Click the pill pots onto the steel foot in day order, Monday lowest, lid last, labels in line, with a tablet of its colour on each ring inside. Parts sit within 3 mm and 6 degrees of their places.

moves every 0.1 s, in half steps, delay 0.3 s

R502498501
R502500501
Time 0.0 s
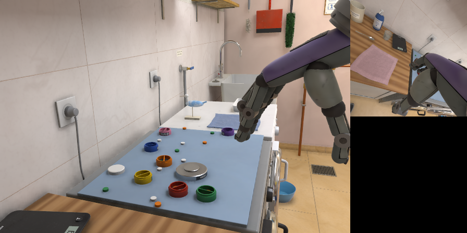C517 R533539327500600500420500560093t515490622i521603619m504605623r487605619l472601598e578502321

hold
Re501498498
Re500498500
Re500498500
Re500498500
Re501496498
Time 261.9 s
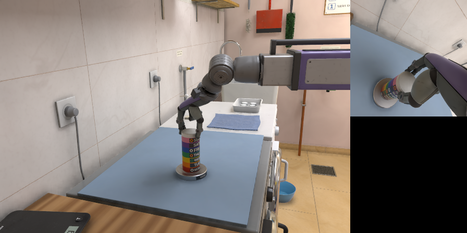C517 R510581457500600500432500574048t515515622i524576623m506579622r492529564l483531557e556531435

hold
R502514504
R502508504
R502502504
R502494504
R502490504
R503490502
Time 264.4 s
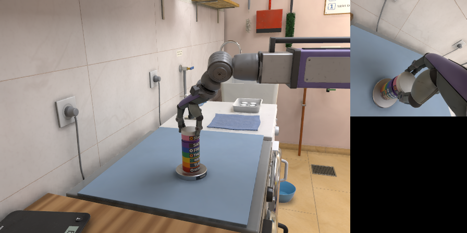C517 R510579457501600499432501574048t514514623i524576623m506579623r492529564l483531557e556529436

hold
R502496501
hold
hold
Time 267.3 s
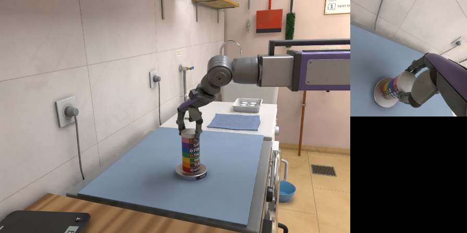C517 R510582457500600500435500576048t515515622i524576623m506579622r492529564l483531557e555532435

R503514502
hold
R503512502
R503508502
R503504502
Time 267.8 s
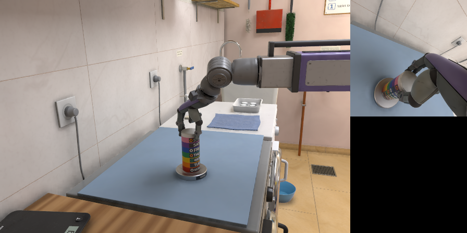C517 R510582457500600500435500576047t515515622i524576623m506579622r492529564l483531557e555532435

R503500502
R503496502
R503494502
hold
hold
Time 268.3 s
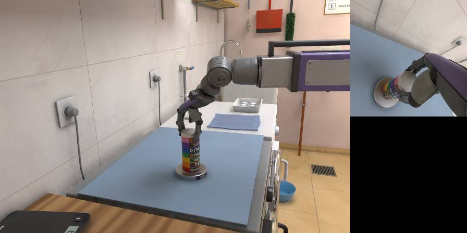C517 R510582457500600500435501576047t515515622i524576623m506579623r492529564l483531557e555532435

R502498501500500500500
hold
hold
hold
R502498501500500500500
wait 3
Rt502532490i498481497m500484496
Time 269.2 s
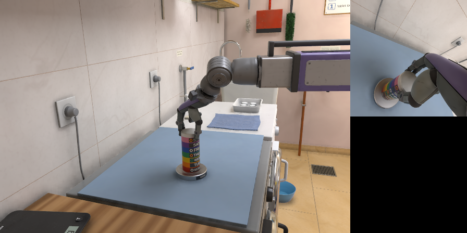C517 R510582457500600500435500576048t516515623i524577623m506579623r492529564l483531557e555532434

Rt500510498i499495499m500495499r500500499
Rt500499500i500501500m500501500r500500499
Rr499500500
Rm500501500r499500500
Rt500500499i500501500r500500499
Rt500498499i500503500m500503500r500500499
Rt500494499i500507500m500507500r500500503l500500502
Rt499492500i500508500m500509500r500499506l500500509
Rt499493500i499509499m500511500r499501509l500500506
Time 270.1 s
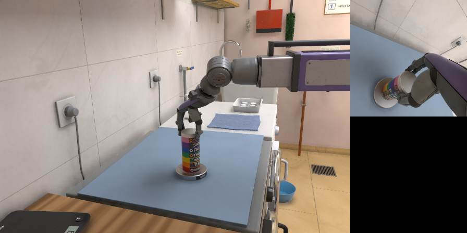C517 R510582457500600500435500576054t516512622i524579623m506582623r492529564l483531557e555532434

Rt500494500i499509499m500511500l500501509
hold
Rt500498500m500502500r500501503l500501506
Rr500501503l500501502
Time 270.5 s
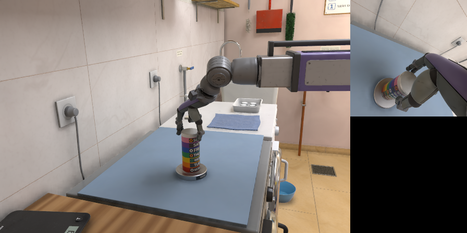C517 R510582457500600500435500576075t515503622i524590623m506594623r492529573l482531564e555532435

Rm500498500l500501502
Rm500497500l500501502
R502496501
R503486502
R504474500
R504464500
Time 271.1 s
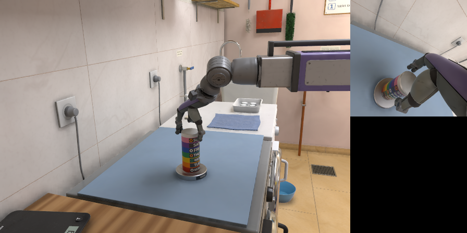C517 R509582457500600500435500576078t515501622i523594622m506594623r492531578l482532570e555532435

R502458501
R502454501
R502452501
R502452501
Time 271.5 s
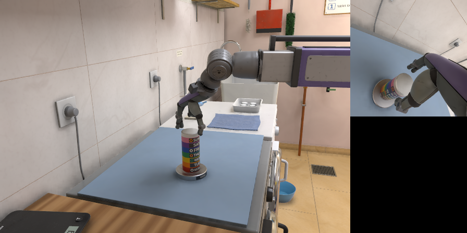C517 R510575457500600500435500576078t515501622i523594622m506594623r492531578l482532570e555526435

R503456502
R503464502
R502476501
R502486501
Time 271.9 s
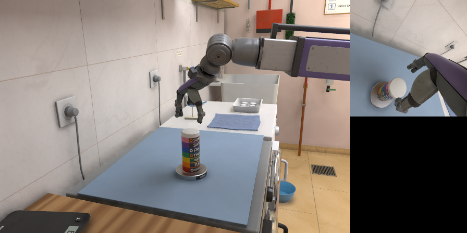C517 R510565457500600500435500576078t515501622i523594622m506594623r492531578l482532570e555518435

hold
hold
hold
hold
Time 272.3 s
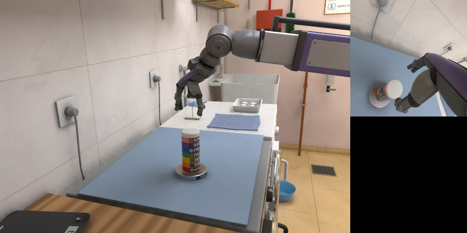C517 R510562457500600500435500576078t515501622i523594622m506594623r492531578l482532570e555515435

hold
hold
hold
hold
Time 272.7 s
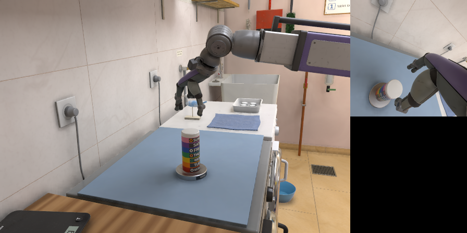C517 R510562457500600500435500576078t515501622i523594622m506594623r492531578l482532570e555515435

hold
hold
hold
hold
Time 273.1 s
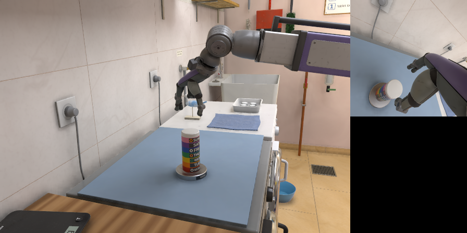C517 R510562457500600500435500576078t515501622i523594622m506594623r492531578l482532570e555515435

done
